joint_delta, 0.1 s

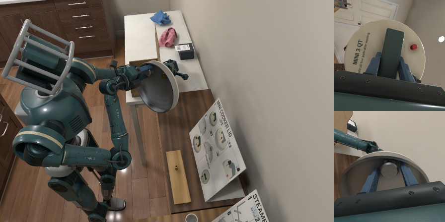R joints 59 -12 -43 117 21 -85 139, 411 167 482, 61 76 -22, 44 -9 89, 51. L joints 42 42 -24 85 -26 76 17, 481 177 411, -9 -95 28, 0 28 96, 40. Torso joints 501. Base. Camera 610 -749 1196, -9 69 -72, 100 8 -5

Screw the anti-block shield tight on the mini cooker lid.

R500500500503500498500500 L497499502503505496501460 B500500500
